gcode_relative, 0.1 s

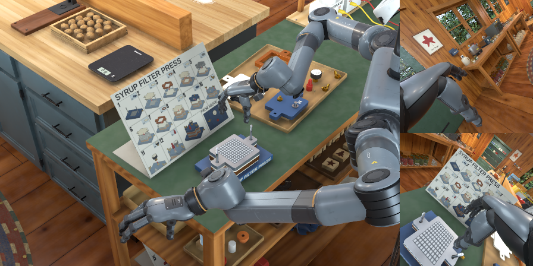R 520 -77 188, 8 3 -100, 98 -21 7, 67, tips 17 4 125, 27 87 125, 6 88 124, -13 41 67. L 548 510 270, 38 24 -89, -77 -46 -45, 96, tips 17 13 122, 29 -106 123, 6 -107 125, -18 -107 121. Base. Camera 111 1253 1294, 28 -71 -65, -94 -35 -3

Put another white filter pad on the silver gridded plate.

T1 G91 G1 X4.9 Y-13.7 Z4.3 A-0.4 B-1.4 C3.8 S58.4
T1 M100 (thumb) -0.4 3.5 -0.2
T1 M100 (index) -0.2 -1.4 0.0
